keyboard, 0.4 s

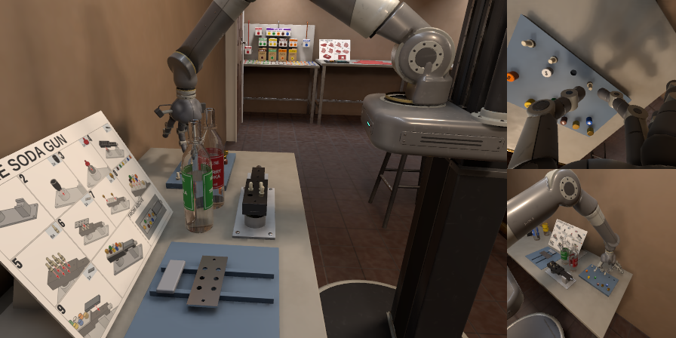R -213 381 1072, -4 100 7, -54 -8 84, 21, tips 0 -23 176, 30 125 157, 0 21 178, -30 124 157. Base. Camera 451, 1 39 92, 100 -2 0

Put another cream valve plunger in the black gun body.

> f18 s1 x14 thumb 0 5 0 middle 0 -6 0
